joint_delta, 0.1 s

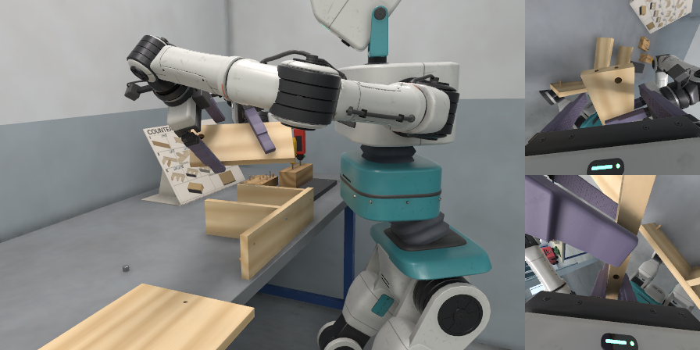R joints 73 19 -53 103 -71 85 -105, 332 84 269, -35 66 -67, 0 -71 -70, 18. L joints 99 39 -85 79 -37 90 -144, 440 75 293, -38 -66 -65, 0 -70 71, 126. Torso joints 314. Base. Camera 387 1010 420, -4 -98 -21, -100 5 -3

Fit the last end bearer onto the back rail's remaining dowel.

R501500500502499500500482 L505505504494503513501500 B500500500
